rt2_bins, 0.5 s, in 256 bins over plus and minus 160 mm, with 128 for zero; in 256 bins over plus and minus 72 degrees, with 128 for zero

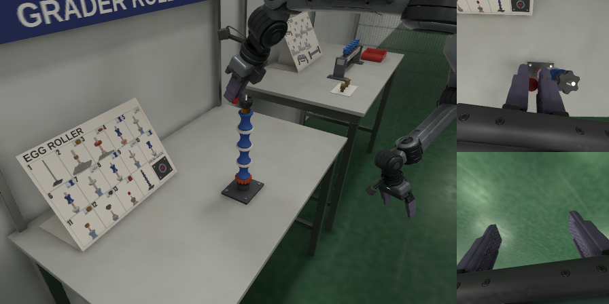R 84 63 640, -40 -8 -91, 69 -69 -24, 94. L 625 361 1111, 44 -14 -89, -30 -95 0, 17. Base. Camera 337 1112 1450, 31 -78 -55, -93 -37 0

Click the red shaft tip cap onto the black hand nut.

0 128 128 128 128 128 128 0 118 80 133 128 128 117 255 128 128 128
